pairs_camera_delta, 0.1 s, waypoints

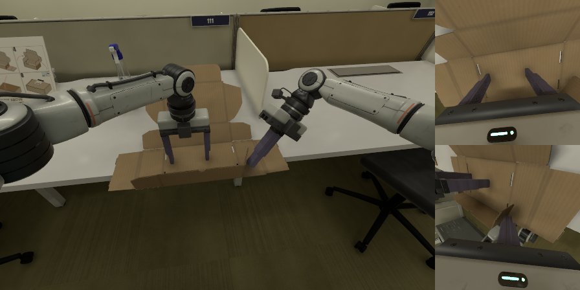R 101 49 572, -55 78 30, 78 36 51, 0. L -88 39 619, 0 71 70, 99 -9 10, 99. Base. Camera 1225, 0 -72 -70

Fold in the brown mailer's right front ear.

R: position x=-30 y=-7 z=+7 rotation rx=-0.9 ry=-0.6 rz=+0.5 grip=+1 | L: position x=+0 y=+11 z=+9 rotation rx=-0.3 ry=+0.1 rz=+0.3 grip=+1 | base forward=+0 left=+0 turn_left=+0.0
